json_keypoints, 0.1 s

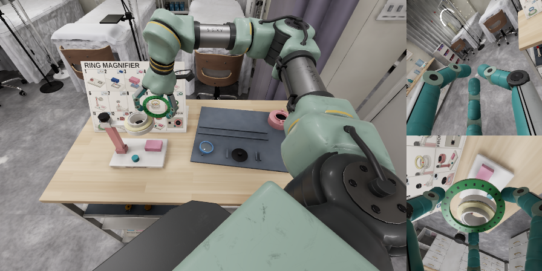R 530 -231 1043, 29 12 -95, -69 72 -11, 85, tips 0 -52 147, 43 24 146, -44 24 146. L 257 474 1122, 96 -27 -10, -28 -94 -18, 12, tips 0 14 147, 12 -7 146, -13 -7 146. Base. Head -40 49. Camera 83 -50 1422, 50 -42 -75, -64 -77 0
{"right": {"points": [496.1, -246.3, 1156.5, 566.4, -269.0, 1048.4, 494.4, -193.6, 1036.7], "thumb": [0.0, -52.3, 146.5], "index": [43.3, 23.7, 146.3], "middle": [-43.6, 23.9, 146.4]}, "left": {"points": [141.4, 506.2, 1133.2, 252.0, 459.2, 1118.6, 261.0, 489.6, 1124.5], "thumb": [0.0, 14.2, 146.7], "index": [11.7, -7.1, 146.5], "middle": [-12.6, -7.2, 146.4]}, "base": [0.0, 0.0, 0.000], "head": [-0.697, 0.851]}

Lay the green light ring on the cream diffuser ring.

{"right": {"points": [541.6, -185.4, 1165.3, 582.1, -212.3, 1046.7, 515.4, -151.4, 1044.5], "thumb": [0.0, -45.6, 145.9], "index": [31.6, 18.6, 144.8], "middle": [-31.7, 18.6, 144.8]}, "left": {"points": [141.0, 506.9, 1132.9, 251.5, 459.7, 1118.4, 260.6, 490.3, 1124.3], "thumb": [0.0, 13.9, 147.1], "index": [11.8, -7.2, 146.4], "middle": [-12.4, -7.0, 146.3]}, "base": [-0.1, 0.0, 0.000]}
